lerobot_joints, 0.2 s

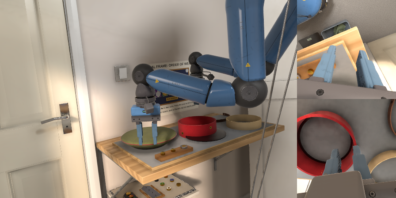R joints -18 24 82 -1 -105 -2, 561 -65 160, 2 -1 -100, 34 -94 1, 24. L joints 39 -10 118 1 -107 -73, 314 399 124, 3 1 -100, 56 83 3, 38. Torso joints 832. Base. Camera -357 777 383, 85 -50 -15, -52 -85 -9
{"right_j1.pos": -17.7, "right_j2.pos": 24.4, "right_j3.pos": 81.7, "right_j4.pos": -0.8, "right_j5.pos": -105.1, "right_j6.pos": -2.1, "right_grip.pos": 26, "left_j1.pos": 38.8, "left_j2.pos": -9.6, "left_j3.pos": 118.1, "left_j4.pos": 0.9, "left_j5.pos": -106.6, "left_j6.pos": -72.7, "left_grip.pos": 41, "t1.pos": 832.0, "forward.pos": 0.0, "left.pos": 0.0, "turn_left.pos": 0.0}

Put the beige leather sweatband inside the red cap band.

{"right_j1.pos": -15.7, "right_j2.pos": 20.4, "right_j3.pos": 84.5, "right_j4.pos": -1.2, "right_j5.pos": -103.8, "right_j6.pos": -9.7, "right_grip.pos": 26, "left_j1.pos": 26.7, "left_j2.pos": -13.8, "left_j3.pos": 121.2, "left_j4.pos": 1.3, "left_j5.pos": -105.1, "left_j6.pos": -68.0, "left_grip.pos": 41, "t1.pos": 832.1, "forward.pos": -0.1, "left.pos": -0.2, "turn_left.pos": 0.0}
